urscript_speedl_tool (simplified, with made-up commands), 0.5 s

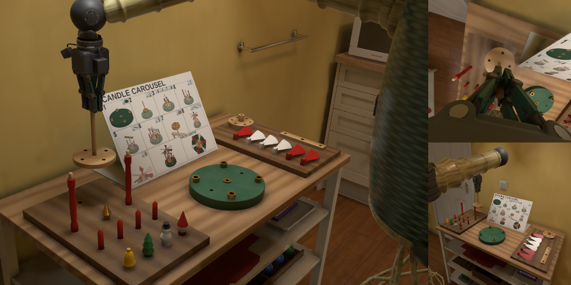R -294 447 1191, -1 100 0, 64 0 77, 5. Base. Camera 752, 2 41 91, 100 -6 0

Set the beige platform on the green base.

speedl(in_tool([-0.040, 0.239, -0.001, 0.00, 0.00, 0.00]), a=5)
rq_move(254)
set_base([0.000, 0.000, 0.000])
